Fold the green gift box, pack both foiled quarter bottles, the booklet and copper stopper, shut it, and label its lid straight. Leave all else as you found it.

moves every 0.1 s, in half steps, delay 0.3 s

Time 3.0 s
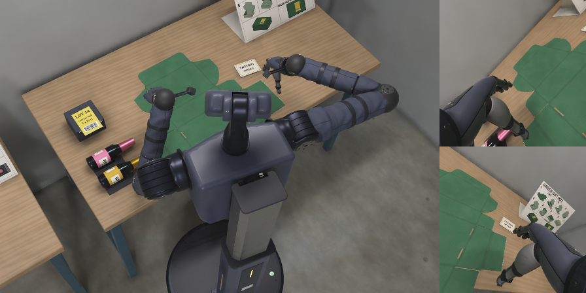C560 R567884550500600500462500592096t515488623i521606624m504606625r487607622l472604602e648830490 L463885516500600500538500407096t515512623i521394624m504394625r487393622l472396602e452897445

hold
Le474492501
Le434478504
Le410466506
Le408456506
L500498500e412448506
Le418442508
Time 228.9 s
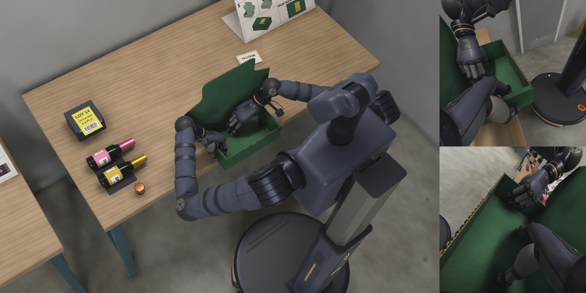C560 R543929524497600499410497456096t516491623i521606624m504606625r487607621l472603603e642886529 L517924487518591464417494444004t515464623i522445625m504445626r487445622l473446609e491882415

hold
Rm499494501 Li502516493l501500500
hold
hold
R502514514 L498496503501496498500
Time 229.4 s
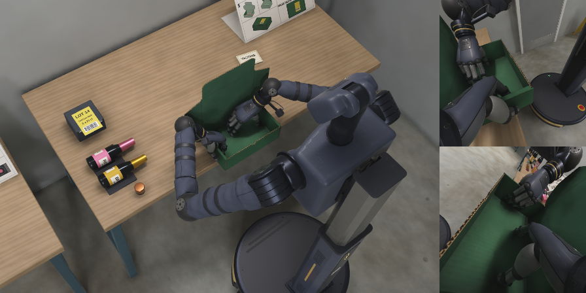C560 R543929523498600499410498456096t516491623i521606624m504606625r487607621l472603603e642886529 L517923487518591464417494444004t514464623i516445625m504445626r487445622l474445609e491882415

R495510526 L498494503502496494500l499500500
R485510539 L497494500502496494500
R475512546 L497498500502496494500
R471512556502504497500t498501500m497495502 L498500499502496494500
R470512560l495502500 L497500498500496493500i504519492m501513493
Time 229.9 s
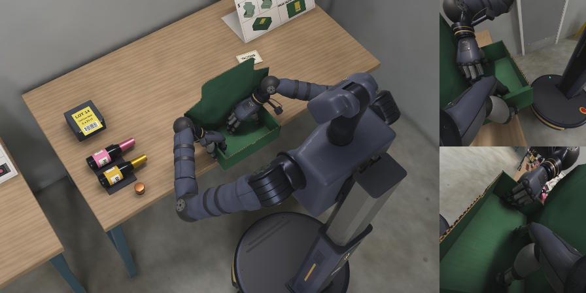C560 R541928527498600499411498455096t519491623i521606624m505606625r487607621l474603603e640885530 L517923487522591466418498443003t514463623i516445625m504445626r487445622l473445609e492882415

R470512563t498501500 L490500503499498494500t506471485m501511495
R470514570l492502499 L483504512498500496500
R473516572500514497500m498495501r498500500l491502500 L477506520
R477516568m498495501l489501501 L474506525
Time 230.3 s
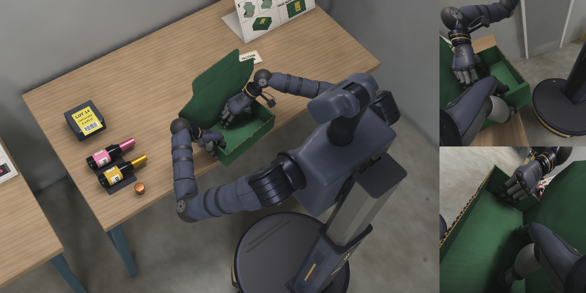C560 R534928534498600499412498452096t516492623i521606624m504606626r491607621l480604602e631882532 L516922490527591470420503440004t515461623i526441626m505444626r487446621l473445609e492883415

R487516553r498500500l487501501 L471504528496506499500
Rl486502500 L469504532
R505516524498514499500l485503499 L469504534
Rm500495501r499499501l485502499 L470500540i491519492
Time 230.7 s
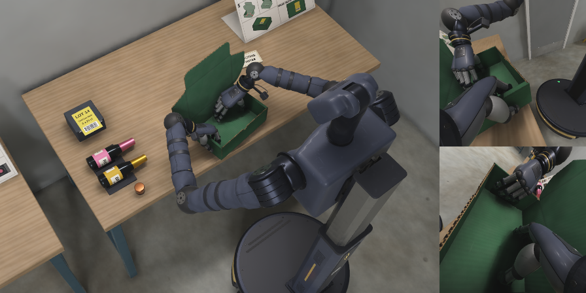C560 R528928542499600500412499452096t517494623i521606624m503607626r491607621l480604602e623879534 L509922498528591469421504439004t516462623i529442626m505444626r488446621l473445609e492880424

Rl487502499 L473498539500504500500
Rl490502498 L477498538t504469484i493516492
Rt502499500m502496501l491503498 L486498525
Rl495502498 L496498512
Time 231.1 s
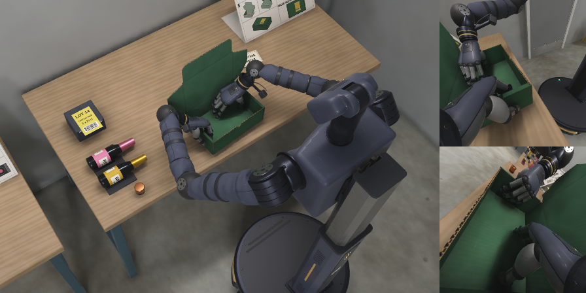C560 R528928545498600500410498457096t514492623i521606624m501605625r488607622l467604603e624880534 L502923506528591468419504441004t515463623i523444626m505445626r487445621l473445609e492876435

Rm503497501l497502498 Li497514494
Rt503500500m504497501l499502498
Rm504498501l501502498
Rm504498500l501502498
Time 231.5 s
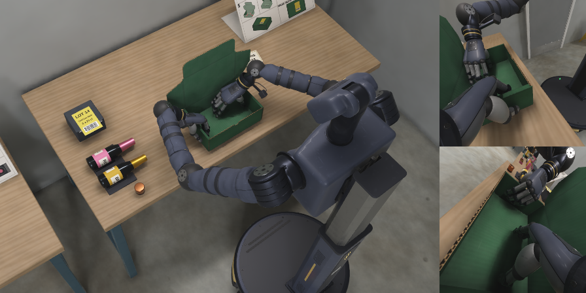C560 R528928545498600500410498457096t514491622i521606624m501605625r488606622l463604603e624880534 L501923508527591468419503442004t515463623i523445625m505445626r487445621l473445609e493875439

Rl504502499 Lm499510495l499501500
Rr499500500l505502499 L500500500500500500500
R504512498m503499501l506501499
hold
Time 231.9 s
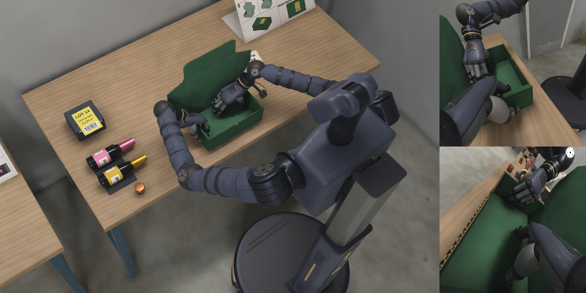C560 R528928545498600500409498458096t516491622i521606624m504605625r489606622l466603603e624880534 L501923508527591468419503442004t514463623i522445625m505445626r487445621l472445609e493875439

Rl502500500
Rm502499501 L500500500500500500500
Lt505469484i498514494l499501500
Rm501500501
hold
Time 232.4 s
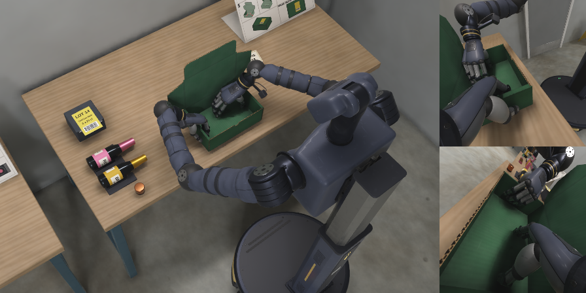C560 R528929546498600500409498458096t516491622i521606624m505605625r488606622l472605602e624880534 L501923507526591468418503443004t514463623i522444625m503445626r487445621l471445609e493875439

hold
R506490495m501500501 Lt503482493i499508497m501505497r500503499
R506466492 L499496502t500498500i500501500m500501500r500501500
R502434497t499498501m499500500 L499484504500496500500t500501500i500499500m500499500r500499500l500498500
R504414498t498497501 L500472507503496502500t500502500i500498500m500498500r500497500l500496500
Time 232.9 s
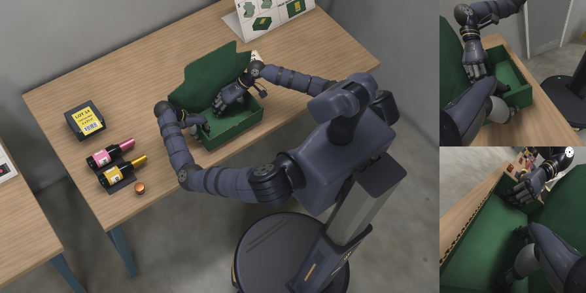C560 R529928545499600499409498458096t517491622i521606624m505606626r488606622l472604602e625880534 L501923507526591468418504443004t514463623i522444625m503444626r487445621l471445609e493875439

R506408499 L498472506508498506500t500503499i500496499m500496499r500496500l500495500
R514410505t499499500 L498476503511500508500t500506500i500493500m500491500r500491500l500490500
R537428518499500502500 L499480502511500508500t501515501i500486500m500487500r500486500l500487500
R561450529 L499480502511498508500t501521501i500479500m500485500r501483500l501479500
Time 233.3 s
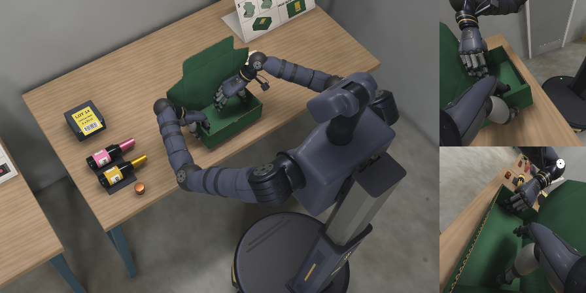C560 R530911545499600500410499457096t515488623i521606624m504606626r488606622l472604602e626875538 L501919509525592471419504442010t513466623i522441625m503442626r487442622l471442609e491874437

R558466529498500503500 L499478502513498510500t501519501i499481500m501482500r500481500l501480500
R544478521 L499476502514500511500m501486500r500488500
R523490510 L498472499516500509500r500492500l501494500
L496468499517498510500l501497500
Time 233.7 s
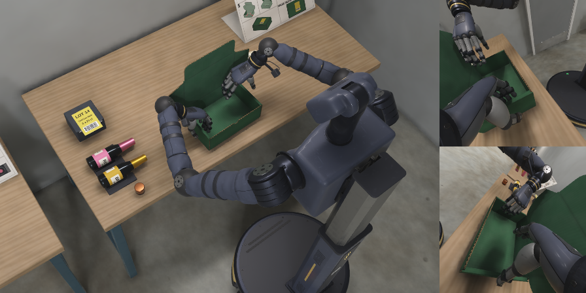C560 R540898550497600499410497457096t515488623i521606624m504606626r488606622l472604602e635871542 L500914510518596480419503441048t514486624i522421625m503424626r488423622l471420610e489875432

L497466500518496513500l501499500
L498466499518496513500
L498470499514498511500
L498476499511498508500
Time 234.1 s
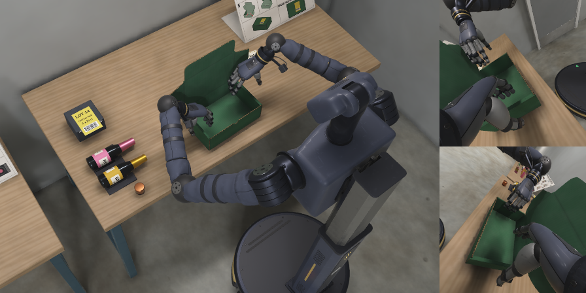C560 R543897551497600499410497457096t515488623i521606624m504606626r488606622l472604602e637871543 L499907510509599493420503441060t515491625i521416626m504416626r488416622l473413609e487875427

L500488500506498505500
L500496500
hold
hold
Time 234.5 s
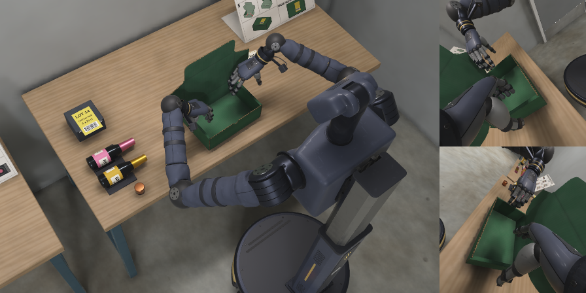C560 R543897551497600499410497457096t515488623i521606624m504606626r488606622l472604602e637871543 L499902510503600502420503440060t515491625i521416626m504416626r488416622l473413609e486874423

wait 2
R501500498 L501500498
hold
L501498498
hold
L500500500
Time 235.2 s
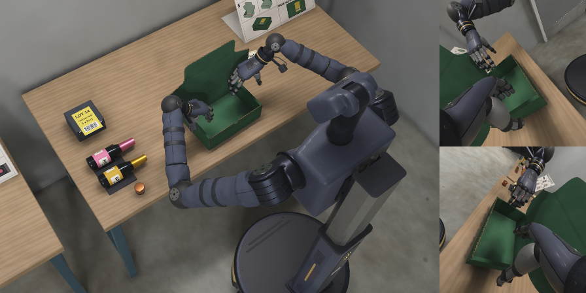C560 R543897551497600499410497457096t515488623i521606624m504606626r488606622l472604602e637871543 L499902510503600502420503440060t515491625i521416626m504416626r488416622l473413609e486875423

L500500500
R500490500e502488501 L500490500e498488499
R500474500e502470501 L500474500e498472499
R500458500e500460500 L500460500e498460499
R501454498e500458500 L501454498e500458500
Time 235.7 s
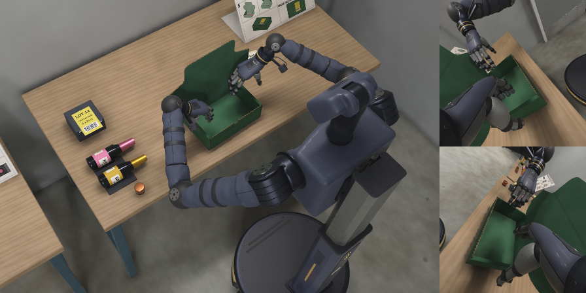C560 R543897551497600499410497457096t515488623i521606624m504606626r488606622l472604602e637870543 L499902510503600502420503439060t515491625i521416626m504416626r488416622l473413609e486874422

R501456498e500458500 L501456498e500458500
R500466500e501462498 L502466501e501462498
R499482502e501478498 L500482500e501478498
R500496500
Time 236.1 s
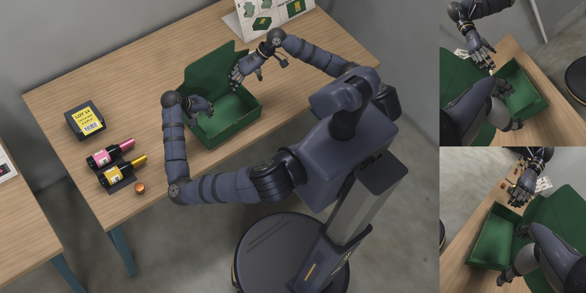C560 R543888551497600499410497457096t515488623i521606624m504606626r488606622l472604602e637861543 L499892510503600502420503439060t515491625i521416626m504416626r488416622l473413609e486864422

hold
hold
hold
R521498508 L487502490503492500500t500502500i500498500m500498500r500498500l500498500
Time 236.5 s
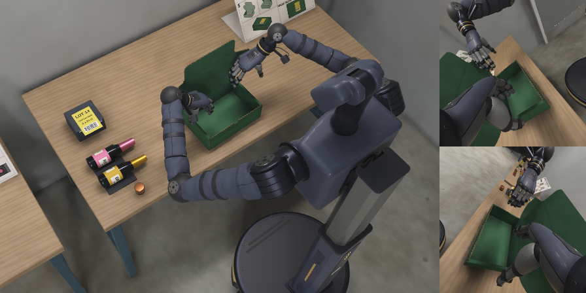C560 R543885551497600499410497457096t515488623i521606624m504606626r488606622l472604602e638858543 L499889510503600502420503439060t515491625i521416626m504416626r488416622l473413609e486862422

R542496517 L470506480506482499500t500506500i500494500m500494500r500493500l500495499
R565494524 L454508471506474499500i500494500r500494500
R581490529 L447508465506468499500l500497499
R586490532 L443510462506464499500
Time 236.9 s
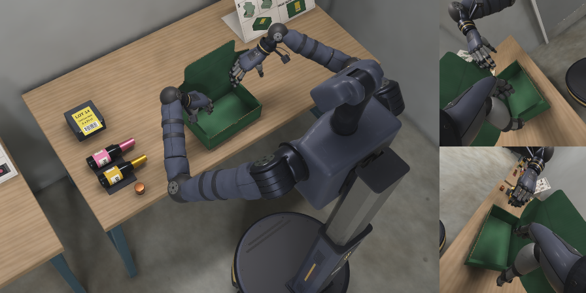C560 R546884552497600499409497458096t515488623i521606624m504606626r488606622l472604602e642858543 L496890509503600503423504436062t515492625i521415626m504415626r488415622l473412609e485862418

R583492533 L442510461507464500500
R568494526 L441510463508464499500
R547496518 L441512463508464499500
R523498510 L443512462507466500500
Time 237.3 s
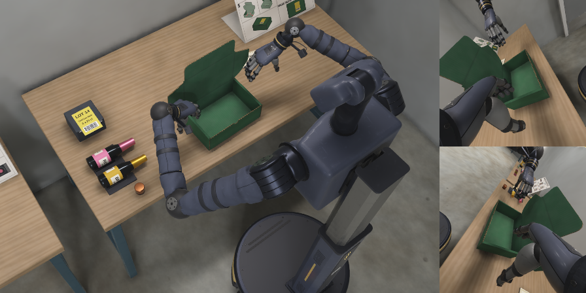C560 R564882559497600499410497458096t515488623i521606624m504606626r488606622l472604602e657855543 L485892501502600509442508419072t515497625i521410626m504410626r487409622l473408608e485863403

L443512462506466499500
R500500500 L441512463507464498500
L441510463507464500500
L443510462507464500500
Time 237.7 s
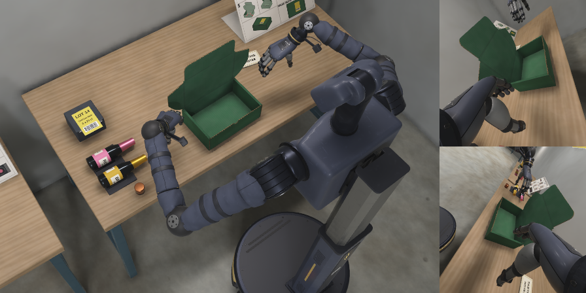C560 R572882562497600499410497457096t515488623i521606624m504606626r488606622l472604602e662853542 L471894493500599515466514407072t515497625i521410626m504410626r487409622l473408608e487862390

L445510463506464499500
L442512464506466499500
L442512464507466500500
L443512462507464500500
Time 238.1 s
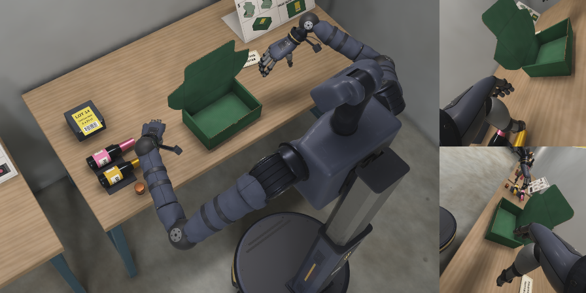C560 R572882562497600499410497457096t515488623i521606624m504606626r488606622l472604602e662853542 L458896485496598520493519402072t515497625i521410626m504410626r487409622l473408608e489861380

L443512462507464500500
L442510464506464499500
L444510465507464498500
L444512465507466500500
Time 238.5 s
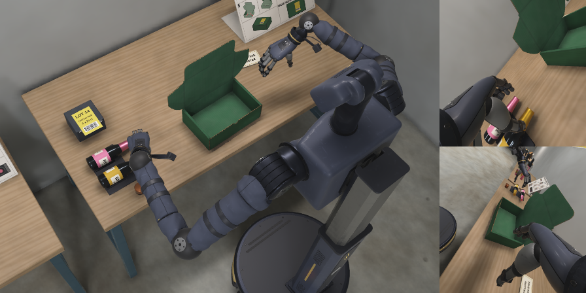C560 R572882562497600499410497457096t515488623i521606624m504606626r488606622l472604602e662853542 L445899477491597523519525405072t515497625i521410626m504410626r487409622l473408608e493861374

L445512463507466500500
L454508471506472499500
L467506480503480500500
L483504490502488501500
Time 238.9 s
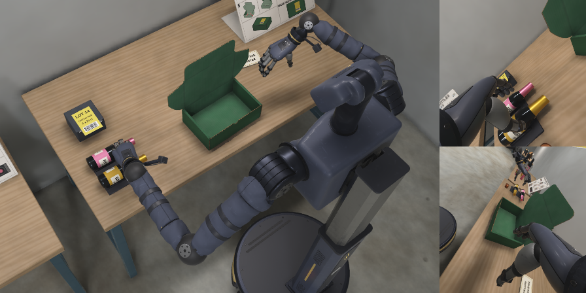C560 R572882562497600499410497457096t515488623i521606624m504606626r488606622l472604602e662853542 L432901469485596525544529415072t515497625i521410626m504410626r487409622l473408608e496864372

hold
hold
hold
L499520504
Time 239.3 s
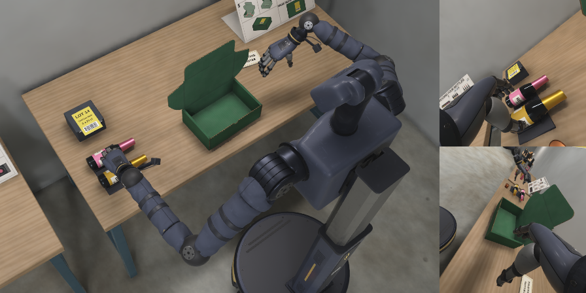C560 R572882562497600499410497457096t515488623i521606624m504606626r488606622l472604602e662853542 L426902465482595526555531423072t515497625i521410626m504410626r487409622l473408608e498866373

L496540509
R500500500 L493554512
L495558514
L496560512
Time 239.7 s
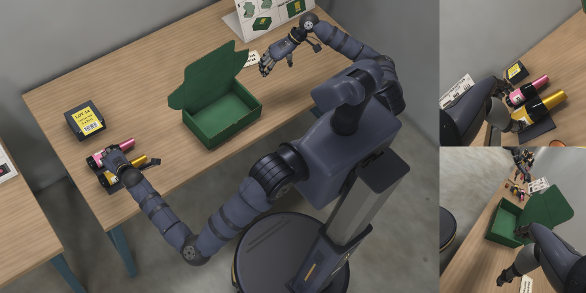C560 R572882562497600499410497457096t515488623i521606624m504606626r488606622l472604602e662853542 L426906466482595526555531423072t515497625i521410626m504410626r487409622l473408608e498867375

L494554511
L497540508
L498524503
L499512502
